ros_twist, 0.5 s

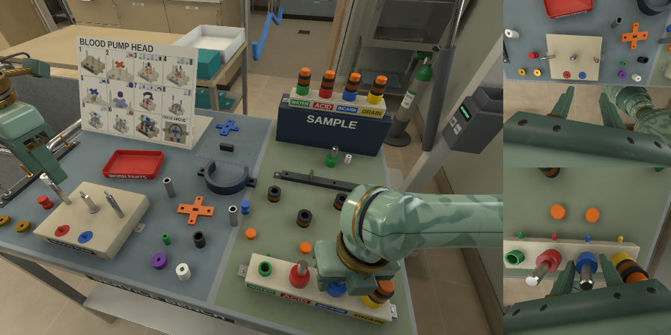R 326 -133 909, 1 0 -100, 11 -99 0, 45. L 399 366 1082, 0 0 -100, -35 -94 0, 47. Base. Head 5 45. Camera 151 7 1366, 70 6 -71, 9 -100 0

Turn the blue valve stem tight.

right_twist: {linear: {x: 0.000, y: 0.001, z: 0.001}, angular: {x: -0.02, y: -0.01, z: 1.66}}
right_gripper: {position: 0.045}
left_twist: {linear: {x: 0.000, y: 0.000, z: 0.000}, angular: {x: 0.00, y: 0.00, z: 0.00}}
left_gripper: {position: 0.047}
cmd_vel: {linear: {x: 0.000, y: 0.000}, angular: {z: 0.000}}
head: {pan: 0.00, tilt: 0.00}
